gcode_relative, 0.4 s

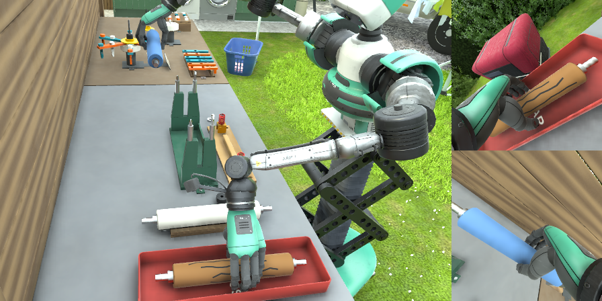R 686 -281 272, 0 0 -100, 100 1 0, 40, tips 16 17 124, 21 72 125, 4 73 125, -13 73 122, -28 70 109. L 564 484 31, -1 0 -100, -5 -100 0, 67, tips 15 -6 124, 21 -88 126, 4 -88 125, -12 -88 122, -27 -87 110. Base. Camera 741 958 664, -23 -80 -55, -97 22 8

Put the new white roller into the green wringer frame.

T1 G91 G1 X0.0 Y0.0 Z0.0 A0.0 B0.0 C0.0 S25.8
T1 M100 (thumb) -1.6 -0.1 0.0
T1 M100 (little) 1.1 0.3 0.3
T2 G91 G1 X0.0 Y-0.4 Z26.9 A0.0 B0.0 C0.0 S66.4
T2 M100 (little) -0.6 -1.6 -0.5
